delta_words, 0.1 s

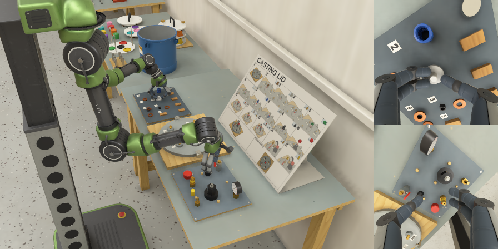R 106 1022 1091, 0 100 0, -48 0 -88, 50, tips 0 -34 145, 12 33 147, -12 33 147. L -149 1151 1775, -2 100 1, 98 2 -20, 16, tips 0 17 130, 12 -16 131, -12 -17 131. Base. Camera 1987, 0 60 80, 100 -1 0

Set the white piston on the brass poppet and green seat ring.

R right 0 tipaway 0 open 1t500500500i500500499m500500499 L right 0 close 10t500495500i500505500m500505500 B500500500
